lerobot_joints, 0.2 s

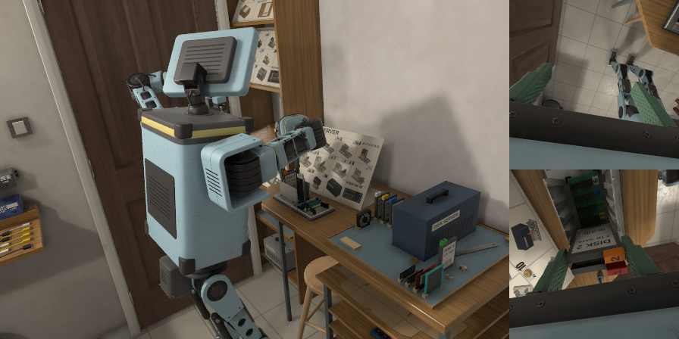R joints 101 -9 -103 65 -84 79 -13, 457 108 123, 1 0 -100, -100 7 -1, 72. L joints 14 118 11 119 121 -88 31, 312 410 349, 0 0 -100, 0 -100 0, 110. Torso joints 507. Base. Camera -476 -1079 791, 50 78 -39, 81 -57 -12
{"right_j1.pos": 101.2, "right_j2.pos": -8.9, "right_j3.pos": -103.0, "right_j4.pos": 64.8, "right_j5.pos": -83.9, "right_j6.pos": 78.6, "right_j7.pos": -12.7, "right_grip.pos": 65, "left_j1.pos": 13.6, "left_j2.pos": 117.5, "left_j3.pos": 10.9, "left_j4.pos": 119.2, "left_j5.pos": 120.8, "left_j6.pos": -88.4, "left_j7.pos": 30.6, "left_grip.pos": 100, "t1.pos": 507.2, "forward.pos": 0.0, "left.pos": 0.0, "turn_left.pos": 0.0}

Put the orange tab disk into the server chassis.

{"right_j1.pos": 101.1, "right_j2.pos": -9.0, "right_j3.pos": -103.0, "right_j4.pos": 64.6, "right_j5.pos": -83.8, "right_j6.pos": 78.7, "right_j7.pos": -12.9, "right_grip.pos": 73, "left_j1.pos": 13.4, "left_j2.pos": 117.6, "left_j3.pos": 10.9, "left_j4.pos": 119.2, "left_j5.pos": 120.8, "left_j6.pos": -88.3, "left_j7.pos": 30.6, "left_grip.pos": 100, "t1.pos": 507.3, "forward.pos": 0.0, "left.pos": 0.0, "turn_left.pos": 0.0}
